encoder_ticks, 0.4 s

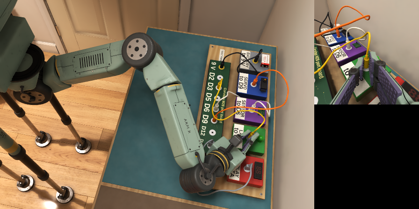R joints -20 111 110 87 128 104 -116, 894 -18 924, 56 74 -37, 81 -59 2, 10. Torso joints 568. Base. Camera 712 -429 1786, -11 47 -88, 98 21 -1
1821,3317,3295,3040,3503,3227,723,10,568,0,0,2048

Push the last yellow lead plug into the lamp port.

1817,3298,3290,3030,3487,3212,728,0,568,0,0,2048
